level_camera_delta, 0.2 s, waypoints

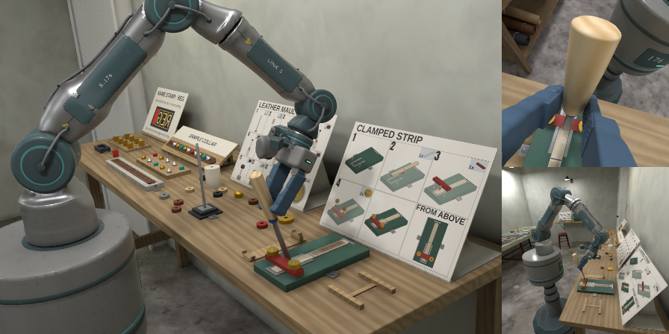R -4 441 1088, -51 80 -31, -53 -1 85, 30. Camera 1434, -3 30 95, 100 9 0

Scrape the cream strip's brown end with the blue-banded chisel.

R497500498499500501489
